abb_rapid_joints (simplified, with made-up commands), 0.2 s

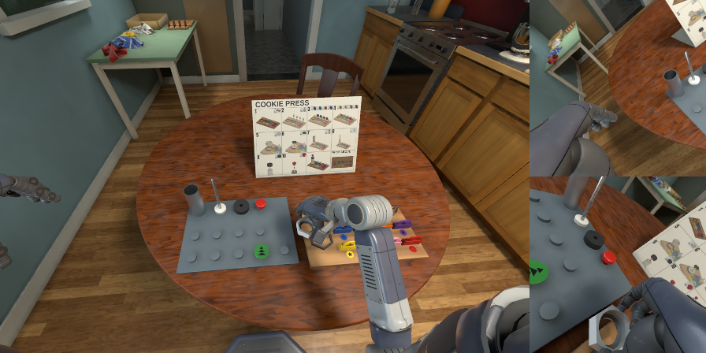R joints 55 10 -54 117 26 -87 -22, 428 -161 828, 2 1 -100, 87 50 2, 32, tips 15 15 124, 15 79 125, 6 44 66, -10 40 59, -21 40 53. L joints 96 77 -40 122 91 -104 19, 322 370 1082, 0 0 -100, -100 0 0, 96, tips 15 12 123, 21 -106 124, 4 -106 125, -13 -107 122, -28 -104 102. Torso joints 530. Base. Camera 111 -6 1391, 68 -6 -73, -8 -100 0
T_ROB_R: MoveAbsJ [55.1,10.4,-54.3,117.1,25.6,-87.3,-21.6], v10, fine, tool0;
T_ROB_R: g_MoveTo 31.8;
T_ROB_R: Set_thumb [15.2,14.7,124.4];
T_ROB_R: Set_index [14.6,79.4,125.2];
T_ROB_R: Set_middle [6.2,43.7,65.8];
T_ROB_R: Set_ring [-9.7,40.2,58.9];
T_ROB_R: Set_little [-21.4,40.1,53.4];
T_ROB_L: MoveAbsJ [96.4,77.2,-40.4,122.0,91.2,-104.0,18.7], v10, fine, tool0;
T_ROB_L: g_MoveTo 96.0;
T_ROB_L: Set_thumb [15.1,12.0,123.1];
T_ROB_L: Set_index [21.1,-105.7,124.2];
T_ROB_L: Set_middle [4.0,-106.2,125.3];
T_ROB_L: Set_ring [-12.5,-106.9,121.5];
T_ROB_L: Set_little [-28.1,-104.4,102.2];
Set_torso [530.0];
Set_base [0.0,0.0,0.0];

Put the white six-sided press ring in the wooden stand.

T_ROB_R: MoveAbsJ [62.2,6.8,-50.3,117.5,28.9,-90.2,-32.5], v300, fine, tool0;
T_ROB_R: g_MoveTo 17.3;
T_ROB_R: Set_thumb [15.9,30.2,122.4];
T_ROB_R: Set_index [16.0,64.5,123.4];
T_ROB_R: Set_middle [6.2,44.7,62.8];
T_ROB_R: Set_ring [-9.8,41.1,57.5];
T_ROB_R: Set_little [-21.4,41.1,51.4];
T_ROB_L: MoveAbsJ [96.3,77.2,-40.4,122.0,91.1,-103.9,18.7], v10, fine, tool0;
